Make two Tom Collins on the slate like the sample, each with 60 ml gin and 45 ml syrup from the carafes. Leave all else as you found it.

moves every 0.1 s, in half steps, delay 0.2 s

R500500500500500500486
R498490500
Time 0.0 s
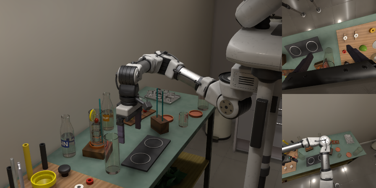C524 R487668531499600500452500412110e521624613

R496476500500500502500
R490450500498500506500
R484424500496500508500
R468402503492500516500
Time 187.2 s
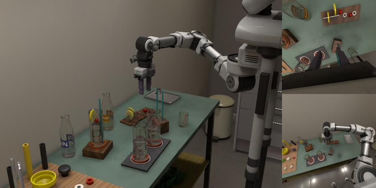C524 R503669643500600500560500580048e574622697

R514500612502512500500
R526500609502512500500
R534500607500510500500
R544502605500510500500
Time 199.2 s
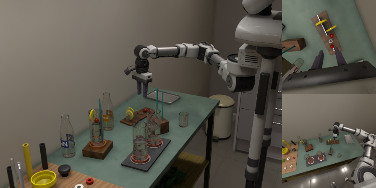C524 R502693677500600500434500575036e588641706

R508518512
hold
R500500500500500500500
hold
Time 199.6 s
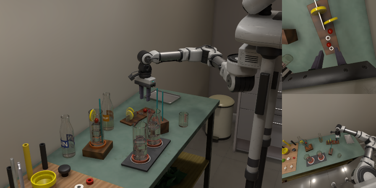C524 R504698681500600500428500569036e591644707

R500500500500498500500
R500510500500494500500
R500526500500490500500
R500546500500482500500
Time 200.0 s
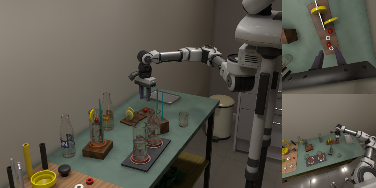C524 R504698681500600500426500568036e591644707

R502560500500478500500
R502560500500482500500
R500554500
R500540500
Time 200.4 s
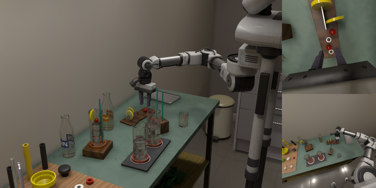C524 R505709681500600500418500558036e591650707

R500528500
R500514500
hold
hold
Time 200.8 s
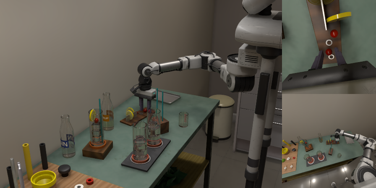C524 R505715681500600500418500557036e591653706

R500500500500498500497
hold
hold
hold
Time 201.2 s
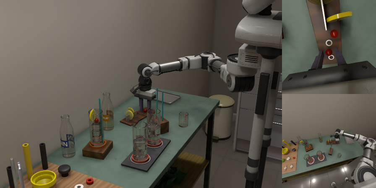C524 R505715681500600500417500556036e591653706

R500500500500500500497
hold
R500500500500500500497
hold
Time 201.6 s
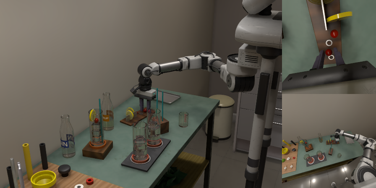C524 R505715681500600500417500556031e591653706

R500500500500500500497
hold
R500500500500500500497
hold
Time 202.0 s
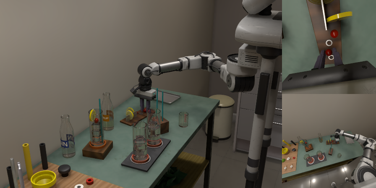C524 R505715681500600500417500556025e591653706

R500500500500500500497
hold
hold
R500486500500500500497
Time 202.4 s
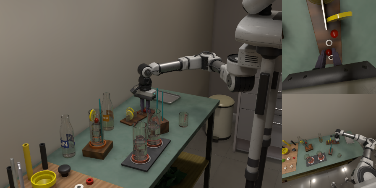C524 R505715681500600500417500556020e591653706

R500470498
R500448488
R499436474
R495424454
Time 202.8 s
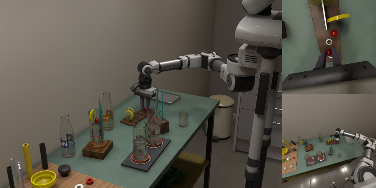C524 R505710680500600500417500556020e591650707

R495418436500498500500e470466491
R496416426500496500500
R496416426
R496418426500498498500
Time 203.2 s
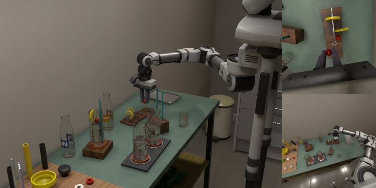C524 R504694668500600500417500555020e586642705

R496418426500498498500
R494422420500496500500
R494428416
R494438408500496500500
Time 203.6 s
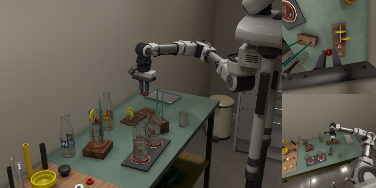C524 R502677653500600500416500554020e577632701

R494450402
R492466396
R492478392498498500500
R492490390498496498500
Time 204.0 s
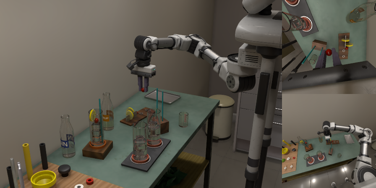C524 R501666633500600501415499552020e566624693

R492498390
R492504388500498500500
R492506388
R492508388500498500500
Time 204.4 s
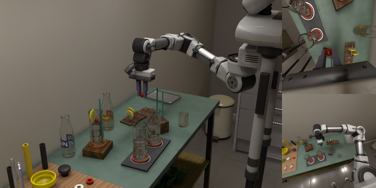C524 R499665610500600500414500551020e552621681

R492510390498496500500e439502427
R492512390e442506423
R490514392
R492514396500498500500
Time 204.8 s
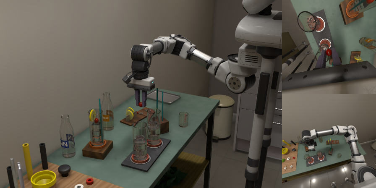C524 R497667588500600500413500549020e539620666

R494512408
R495508430
R497506456
R498502480
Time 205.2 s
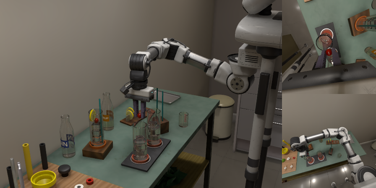C524 R496669569500600500412500548020e531620651

R498502494500498500500
R498500500
R500500500
R502500500
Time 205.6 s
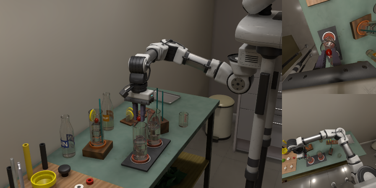C524 R496670566500600501412500548020e530620648

R502510500
R500520498
R500528498
R502530498
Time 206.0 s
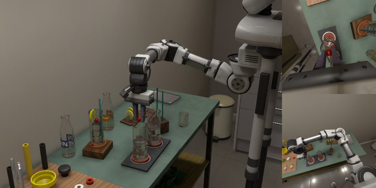C524 R496672566500600500412500548020e530621648

R502532500
R500532500
R498528500
R500522500500500500505
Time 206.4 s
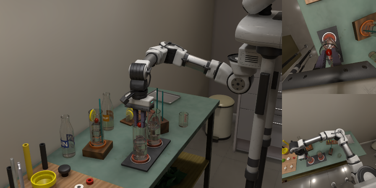C524 R496678566500600500412500548020e529624649

R500514500
hold
hold
hold
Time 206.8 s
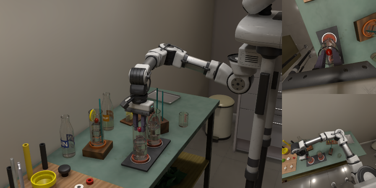C524 R496681566500600500412500548025e529625649

hold
hold
hold
R500486500
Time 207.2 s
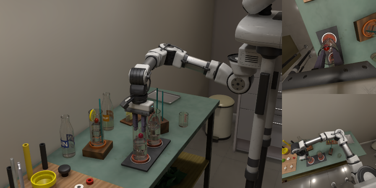C524 R496681566500600500412500548025e529625649

R500468500500500500504
R500446506498498500500
R500434518498494500500
R493448550496482500500
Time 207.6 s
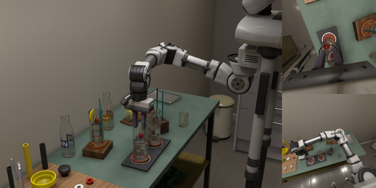C524 R496676566500600500412500547025e530623649

R488472578494470500500
R484490600494464500500
R484498606494462498500
R484500608494460498500
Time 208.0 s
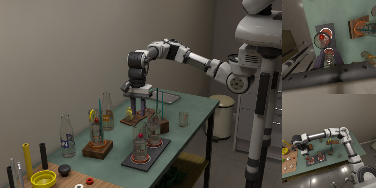C524 R494668580501600497405502531029e535622661

R484500608492460498500
R484500608492460500500
R484500608494462500500
R484500606494462500500e547504551
